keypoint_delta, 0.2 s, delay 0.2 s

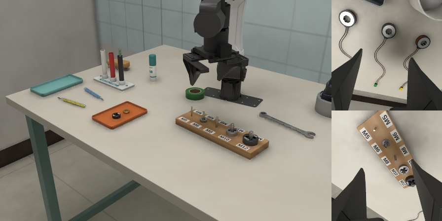R 97 348 870, 0 100 0, 93 0 37, 75. L 516 376 463, 3 100 -1, 83 -3 -56, 75. Camera 491, -1 45 89, 100 2 0

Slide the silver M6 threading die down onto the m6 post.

done
